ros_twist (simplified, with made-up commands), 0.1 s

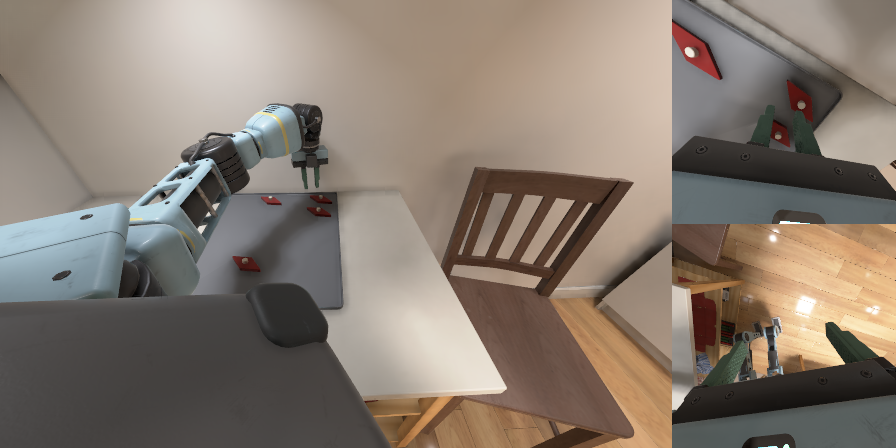R 385 -277 275, 0 0 -100, 0 -100 0, 110. L 496 697 75, 0 -1 -100, 96 -28 0, 27. Base. Head 57 37. Camera 195 73 428, 43 67 -60, 84 -54 0

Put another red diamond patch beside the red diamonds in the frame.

right_twist: {linear: {x: 0.000, y: 0.000, z: 0.000}, angular: {x: 0.00, y: 0.00, z: 0.00}}
right_gripper: {position: 0.110}
left_twist: {linear: {x: 0.085, y: -0.015, z: -0.074}, angular: {x: -0.03, y: 0.02, z: -0.45}}
left_gripper: {position: 0.027}
cmd_vel: {linear: {x: 0.002, y: -0.002}, angular: {z: 0.00}}
head: {pan: 0.00, tilt: 0.00}
